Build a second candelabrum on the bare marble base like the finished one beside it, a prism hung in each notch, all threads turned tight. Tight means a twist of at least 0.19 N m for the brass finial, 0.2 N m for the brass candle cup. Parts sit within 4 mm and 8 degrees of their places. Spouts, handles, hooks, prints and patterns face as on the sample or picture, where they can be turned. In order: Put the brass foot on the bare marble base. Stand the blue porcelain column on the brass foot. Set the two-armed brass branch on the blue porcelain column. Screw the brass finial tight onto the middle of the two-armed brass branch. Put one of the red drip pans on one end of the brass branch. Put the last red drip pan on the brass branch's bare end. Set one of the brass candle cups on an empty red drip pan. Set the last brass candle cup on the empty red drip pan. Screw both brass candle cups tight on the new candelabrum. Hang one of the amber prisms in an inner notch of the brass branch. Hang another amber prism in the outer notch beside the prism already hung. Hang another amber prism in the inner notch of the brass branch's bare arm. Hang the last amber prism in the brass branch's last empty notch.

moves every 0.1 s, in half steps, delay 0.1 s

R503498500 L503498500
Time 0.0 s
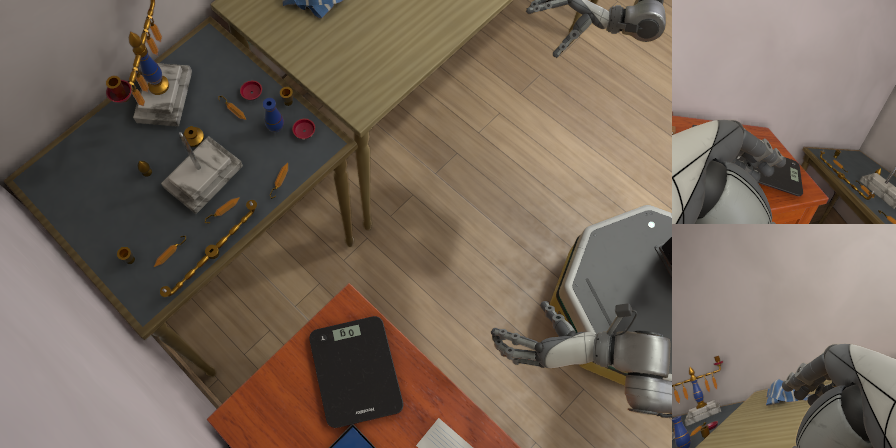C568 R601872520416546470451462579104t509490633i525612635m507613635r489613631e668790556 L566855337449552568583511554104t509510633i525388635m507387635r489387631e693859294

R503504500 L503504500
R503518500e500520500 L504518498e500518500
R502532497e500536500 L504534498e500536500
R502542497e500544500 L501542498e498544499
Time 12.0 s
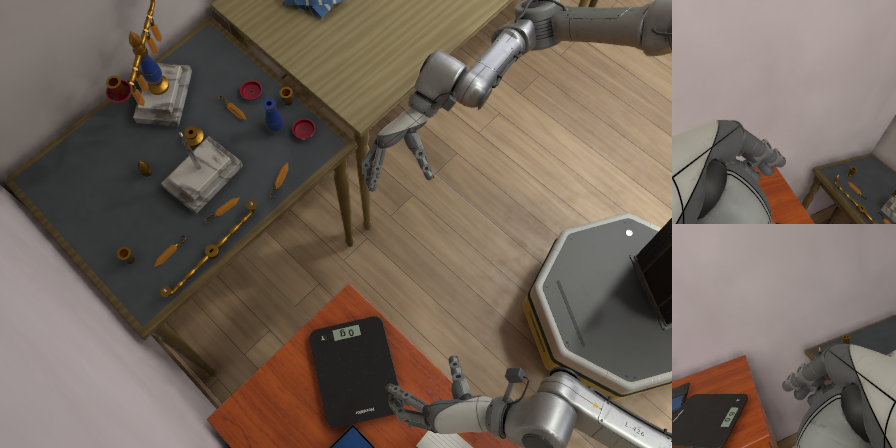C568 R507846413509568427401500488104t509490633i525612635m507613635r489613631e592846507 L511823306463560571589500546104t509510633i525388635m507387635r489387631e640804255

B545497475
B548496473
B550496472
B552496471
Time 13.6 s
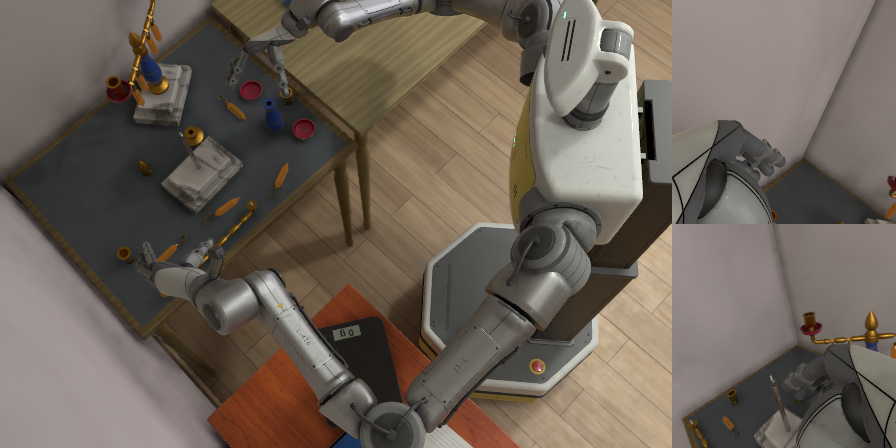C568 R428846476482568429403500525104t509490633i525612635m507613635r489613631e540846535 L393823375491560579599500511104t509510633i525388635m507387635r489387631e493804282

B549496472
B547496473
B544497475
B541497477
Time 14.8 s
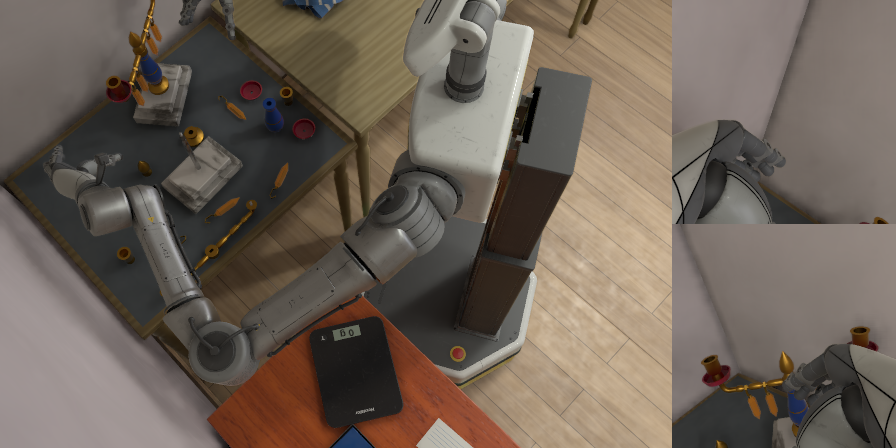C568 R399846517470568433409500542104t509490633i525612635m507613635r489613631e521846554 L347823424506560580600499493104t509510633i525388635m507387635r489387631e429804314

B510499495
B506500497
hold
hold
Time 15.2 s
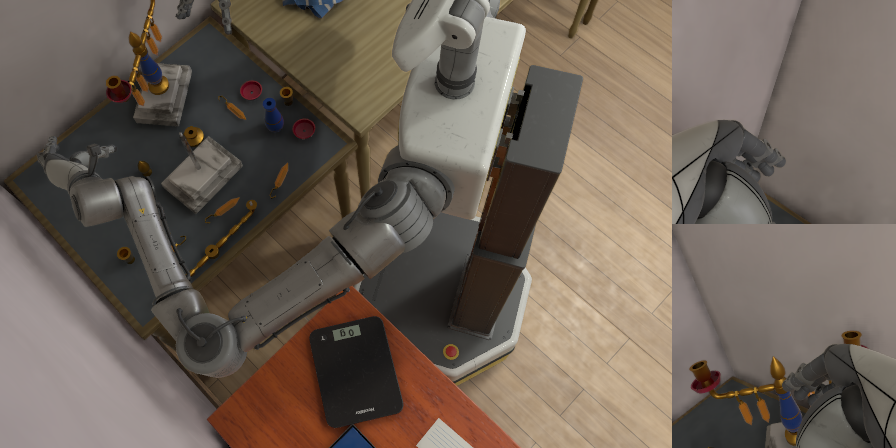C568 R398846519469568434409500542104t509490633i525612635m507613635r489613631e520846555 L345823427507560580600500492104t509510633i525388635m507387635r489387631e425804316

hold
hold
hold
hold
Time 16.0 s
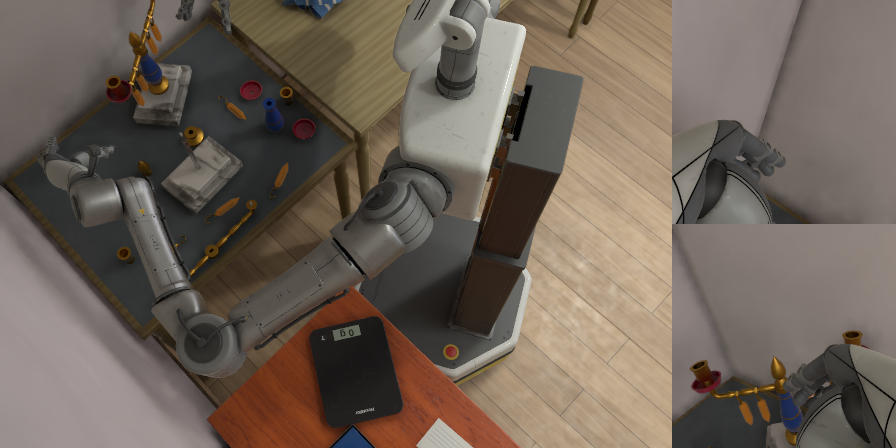C568 R398846519469568434409500542097t509490633i523612635m506594633r488601632e519846555 L345823426506560580600500492104t509510633i525388635m507387635r489387631e425804316

Rm501467455r501453443
Rm501488473r502481455
Rr501498480
Rm500499494r500500494
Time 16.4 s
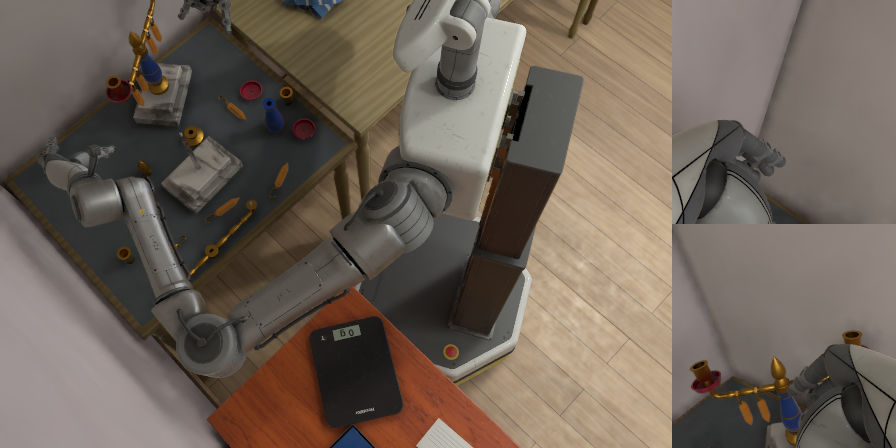C568 R398846519469568434409500542073t509490633i517611635m506547585r489543574e519846555 L345823426506560580600500492104t509510633i525388635m507387635r489387631e425804316

R501500498t500503501i499499501 L506498499t500499500i500501500m500501500r500501500
R493522490503496500500t501506501i499495501 L526514499500498500500t501496501i500504501m500505500r500505500
R481552479506492499500t502509501i500492501 L553534499500494500500t501493500i500507500m500508500r500508500
R472572470507490497500t502510500i500491500 L574548500502492501500t501491500i500509500m500510500r500510500
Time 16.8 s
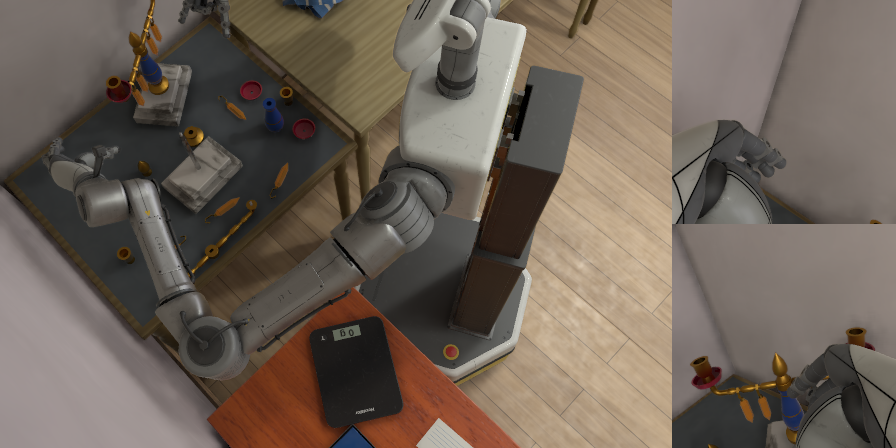C568 R397849518470569434409500541066t509495634i516607635m506547580r489543572e519846554 L349825426505560580600500493100t509507634i525391636m506391635r489390631e426805315

R469582465508488499500t501509500i500490500 L583554501502494501500t502490500i500510500m500510500r500510500
R469586465508488499500t502509500i500490500 L586558501503494500500t502490500i500510500m500510500r500510500
R467588467510488497500t502509500i500490500 L586558501503494500500t502490500i500510500m500510500r500510500
R467588467510488497500t502509500i500490500 L575548502501494498500t502489500i500510500m500511500r500510500
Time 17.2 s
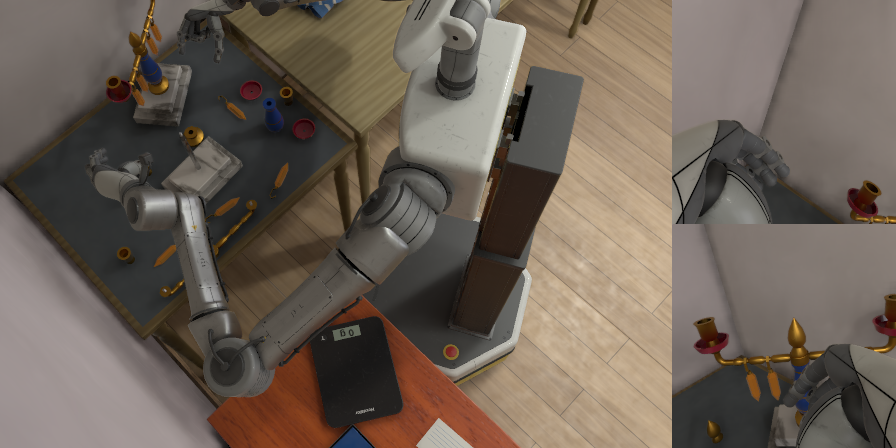C568 R389870510479574436405499531045t512508634i516592636m506547580r489543572e511852547 L368838426500559581600500500071t512493634i525406636m506406635r489405631e437824309

R466588465508490499500t502509500i500490500 L558538502500496500500t502489500i500510500m500511500r500511500
R466588465508490499500t501508500i500496500 L535522503500498500500t502489500i500511500m500511500r500511500e515524496
R467588467510488497500t500502500i500497500 L514508501t502490500i500511500m500511500r500511500
R467586467511488498500t500501500 L504500501t501491500i500510500m500507500r500506500
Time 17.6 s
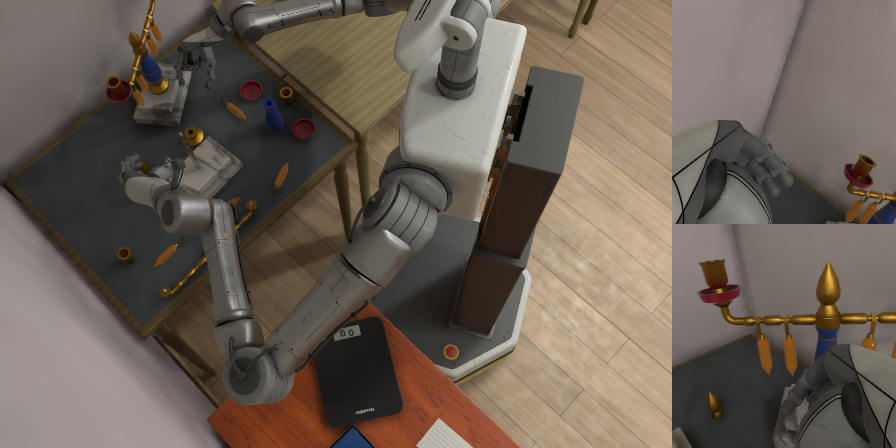C568 R382890502486578439402500522032t513518634i516584636m506547580r489543572e502855539 L376844427498559581600500503043t514479634i525420636m506420635r489419631e441830308

R467584467508490499500t500501500 Lt501493501i500505500m500505500r500505500
R472570470508492499500t500499500i500497500 Lt500498500i500503500m500504500r500504500
R479556478507492500500t500506499i500491499m500500498r500501498 Lt500501500i500502500m500501500
R489530487504496501500t500502500i500500499m501500500r501500500 Lt500493498i500506499m500503499
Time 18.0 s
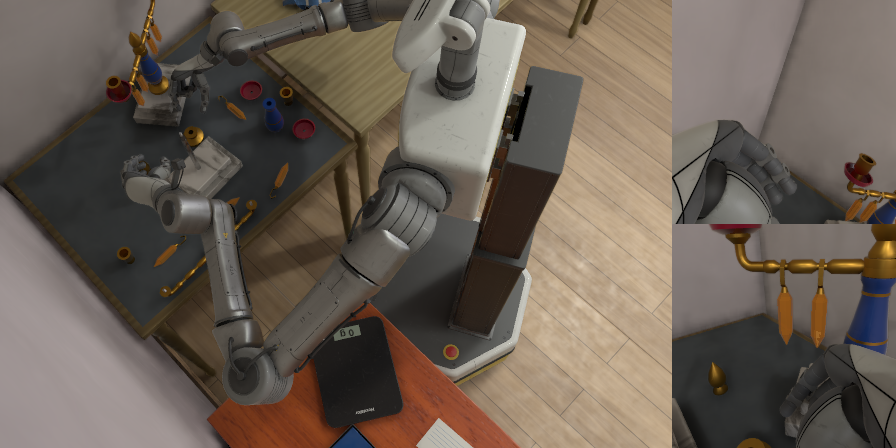C568 R375906496492581443401500514029t513518634i516580636m506547580r489543571e493856530 L375844427498559580600500503032t515474634i525426636m506426635r489425631e441830308

R500510497i500503500m500500501 Lt500501500i500501500m500501500
Rm500500501r500500501 Lt500494499i500503499m500502499
R504496501500500500500 Lt500502501i500497501m500499501
R502496501 Li500498500
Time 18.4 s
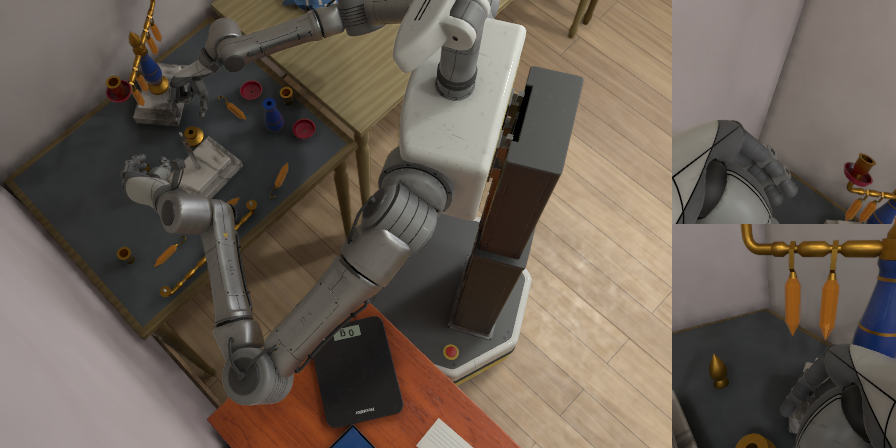C568 R375908495492582443401500514029t513520634i516582636m507547580r489543571e492856529 L376844427498559581600500502026t515470633i525429635m506427635r489426631e441830308

hold
hold
R503498500
hold
L505498504
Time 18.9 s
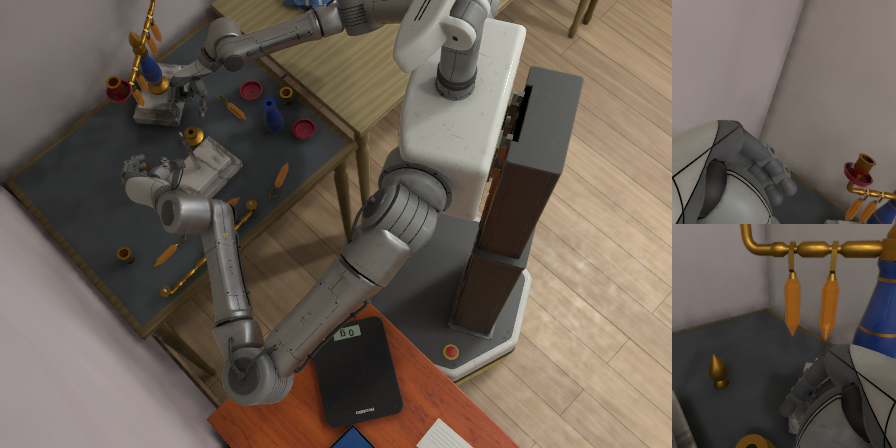C568 R375908495492582443401500514029t513520634i516582636m507547580r489544572e492856529 L375844427498559581600500502030t515472634i525427635m506426636r489426631e441830308

hold
hold
hold
R501520486t500501500i500499500
R500540470
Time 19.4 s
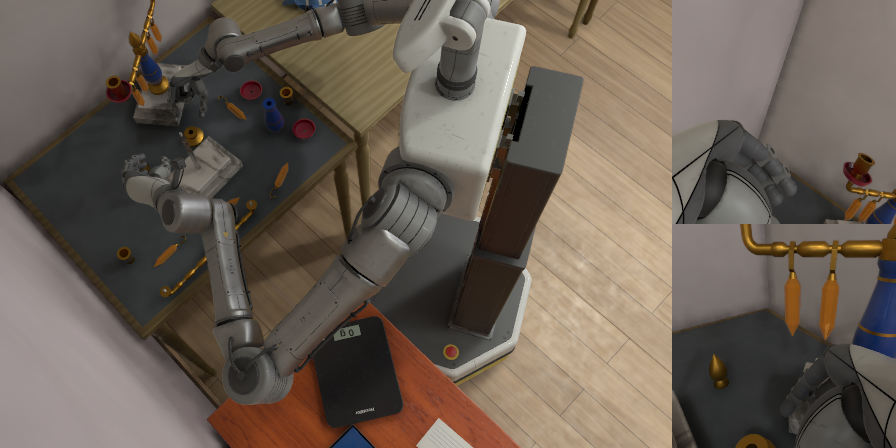C568 R375908495492582443401500514029t513520634i516582636m507547580r489544571e491856528 L376844427498559581600500502030t515472634i525427635m506426636r489426631e441830308

R499546464
R499540467t501502500i500498500
R501526478t501505500i500495500
R503512492t501505500i500495500
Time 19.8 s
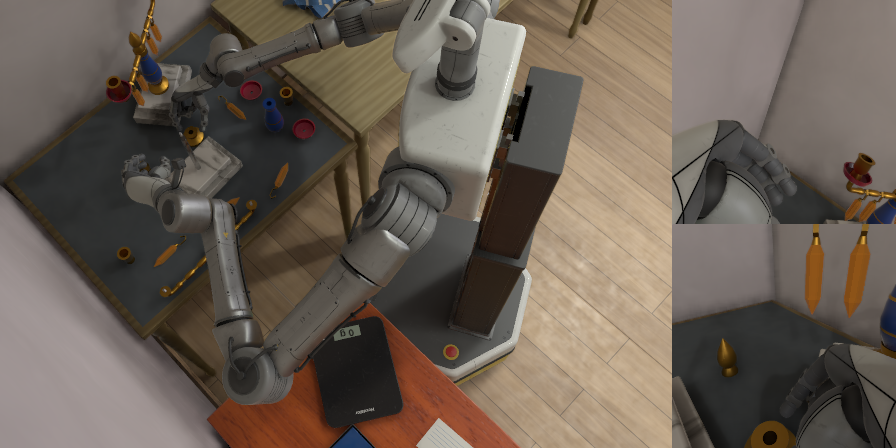C568 R374917489492582443401500513027t514521634i516581636m507547580r489544572e490859522 L376844427498559580600500502030t515472634i525427635m506426636r489426631e441830308

Rt501505500i500495500
R503498500t501504500i500495500
Rt501504500i500494500
Rt501504500i500494500
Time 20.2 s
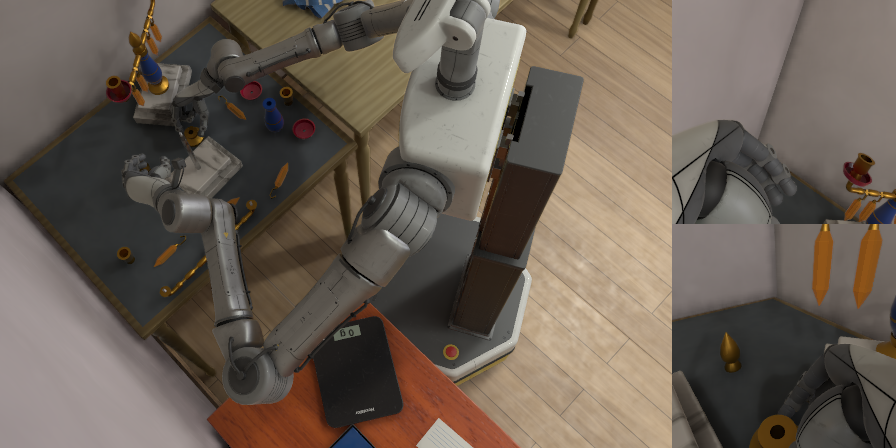C568 R374919488492582443401500514018t515527634i517575636m507547580r489544572e490859521 L376844427498559581600500502030t515472634i525427635m506426636r489426631e441830308

Rt500501500i500498500
Rt501507498i501493498m500500499r500500499
R503482502t501514496i501487496m500500496r500500497
R503450502t501518495i502483495r500500497
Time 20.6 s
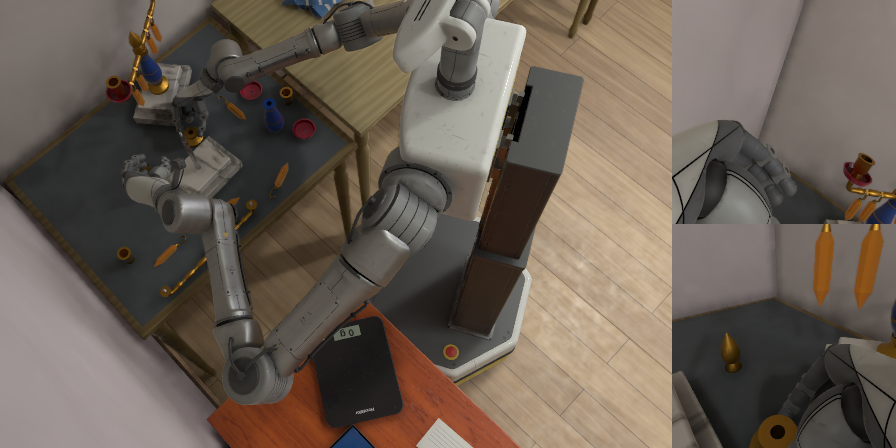C568 R374918488492582443401500514014t515529634i517571635m507547579r489544570e490859521 L376844427498559581600500502030t515472634i525427635m506426636r489426631e441830308

R502424497t501517495m500500497r500500497
R506412492t501517495i502483495m500500497r500500497
R507404483500498500500t501517496m500500497r500500497e497478528
R509398477t501517496i503483495m500500497r500500497
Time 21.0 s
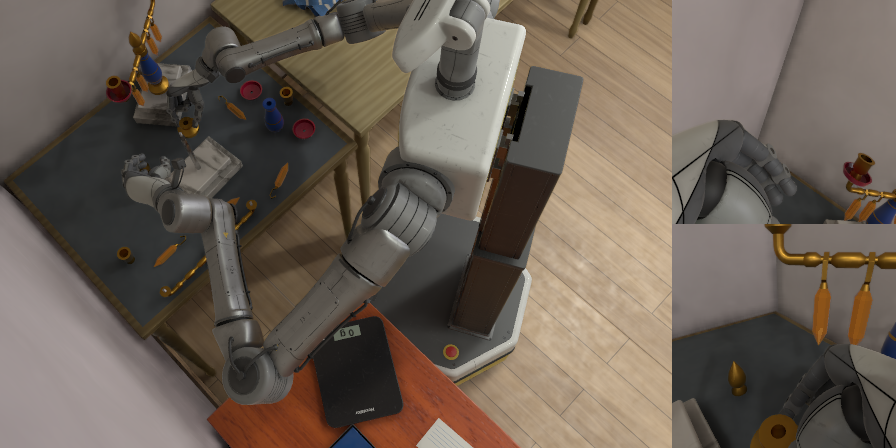C568 R374903486492582443401500514014t515529634i516571635m507547575r489544567e491858525 L376844427498559581600500502030t515472634i525427635m506426636r489426631e441830308

R509392474500496500500t501517496m500500497r500501497
R509390474t501517495m500500497r500501497
R509388474497496500500t501517495m500500497r500501497
R510390473t501517495m500501497
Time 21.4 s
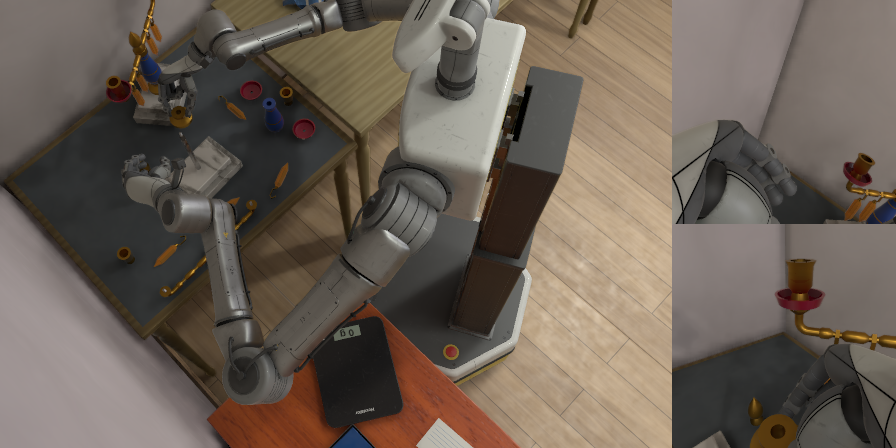C568 R376878480493582443401500512014t515530634i517571635m507547570r489545562e490852531 L376844427498559581600500502030t515472634i525427635m506426636r489426631e441830308

R511392468500496500500t501517496r500501498
R513394462500496500500t501517496m500501498
R515416449498494499500t501517496r500502499
R519448430498492499500t501517495
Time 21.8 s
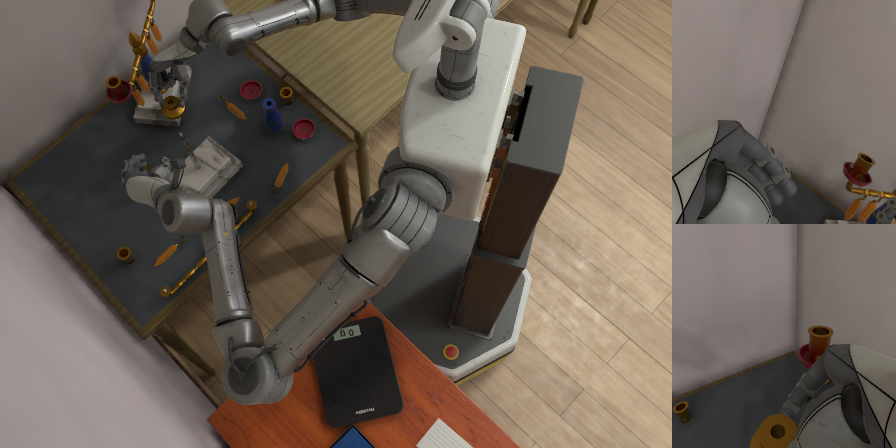C568 R378858473494582443401499510014t515530634i517571635m507548568r489546560e486847533 L376844427498559581600500502030t515472634i525427635m506426636r489426631e441830308

R522486425500492500500t501517495
R520512435500494500500t501517495
R513520458t501517495
R507510483499498502500t501517495
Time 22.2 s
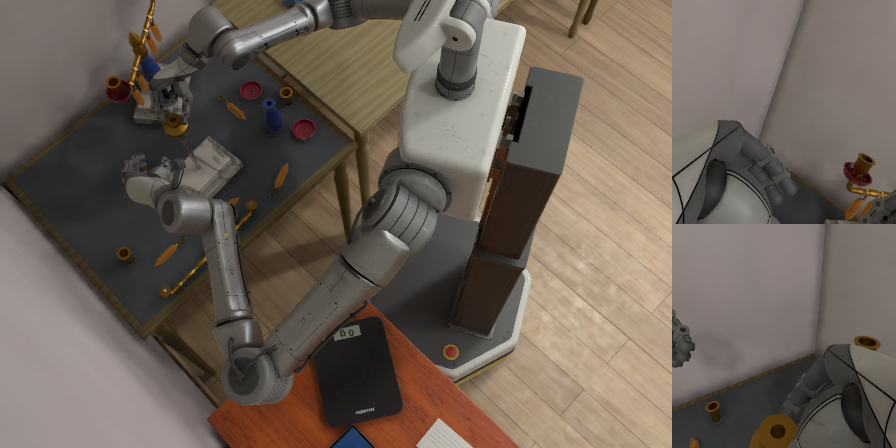C568 R382857458497582443400500505014t515530634i517571635m507548567r489547560e482848527 L376844427498559581600500502030t515472634i525427635m506426636r489426631e441830308

R506500499499498502500t501517495
Rt501517495
Rt501517495
R503498500t501517495
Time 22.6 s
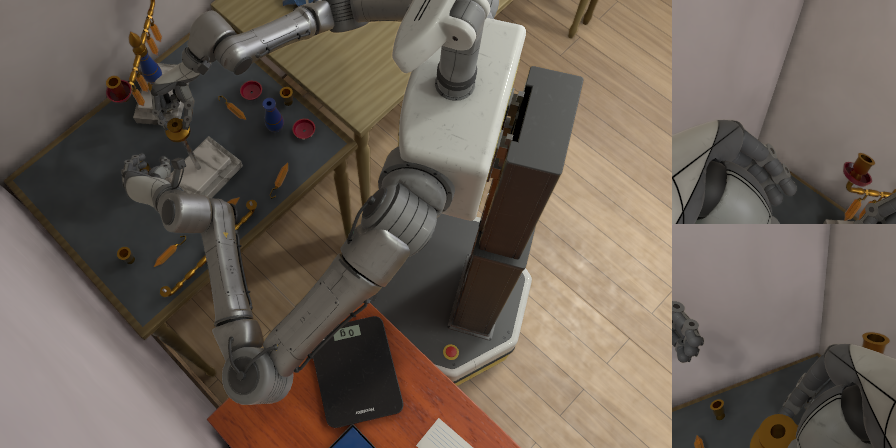C568 R382858458497582443400500504014t515530634i517571635m507548567r489547560e482849527 L376844427498559581600500502030t515472634i525427635m506426636r489426631e441830308

Rt501517495
R504502501t501517495
R506506502501500498500t501517495
R506508502t501517495
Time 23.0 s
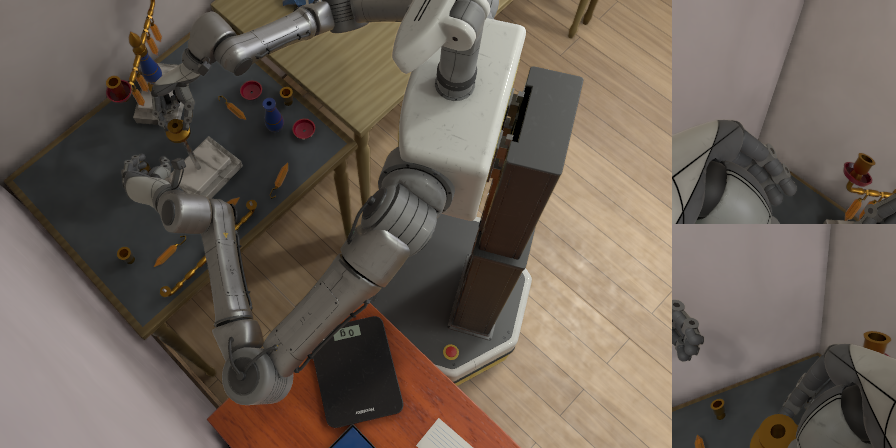C568 R382858457497582443400500504014t515530634i517571635m507548567r489547560e483849527 L376844427498559581600500502030t515472634i525427635m506426636r489426631e441830308

R503508502t500517495
R502508501t500517496
R503508500t500517495
R504508501t500517495
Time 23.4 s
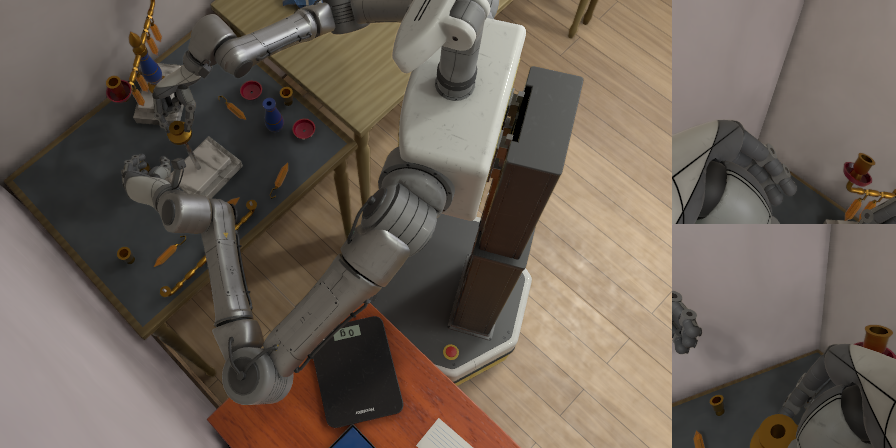C568 R383861457498582443400500504014t515530634i517571635m507548567r489547560e483850526 L376844427498559581600500502030t515472634i525427635m506426636r489426631e441830308

R503508502t500517495
R503508502t500517495
R503508502t500517495
R503506502t500517495
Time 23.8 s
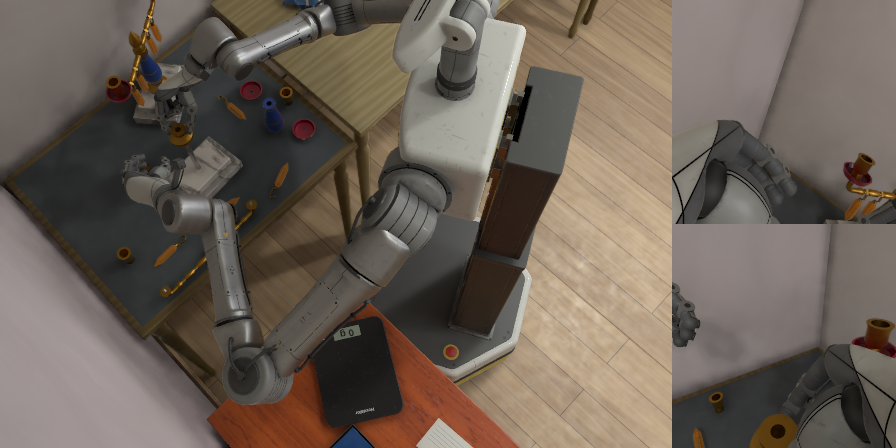C568 R383863458498582443400501504014t515530634i517571635m507548567r489547560e484851526 L376844427498559581600500502030t515472634i525427635m506426636r489426631e441830308

R502506501t500517495
R503508500t500517495
R504508501t500517495
R503508502t500517495
